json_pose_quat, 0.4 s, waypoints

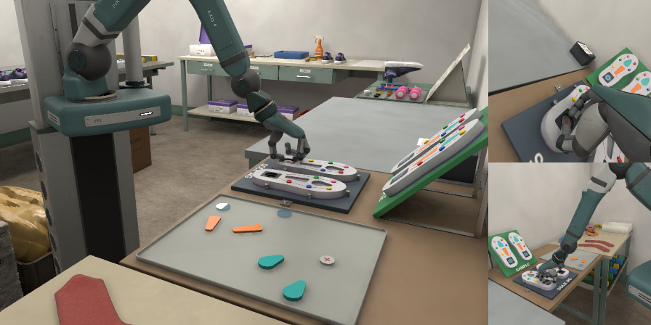R 451 363 28, 0 0 -100, 75 66 0, 10, tips 17 28 107, 18 63 108, 7 44 69. Camera 1171 -352 388, -74 58 -34, 62 79 0
{"arm": {"position": [0.451, 0.363, 0.028], "rotation": [0.001, 0.412, 0.911, 0.001], "gripper": 0.010, "thumb": [0.017, 0.028, 0.107], "index": [0.018, 0.063, 0.108], "middle": [0.007, 0.044, 0.069]}}

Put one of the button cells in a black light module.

{"arm": {"position": [0.451, 0.363, 0.027], "rotation": [0.000, 0.411, 0.912, 0.001], "gripper": 0.024, "thumb": [0.016, 0.019, 0.107], "index": [0.016, 0.074, 0.108], "middle": [0.007, 0.044, 0.073]}}
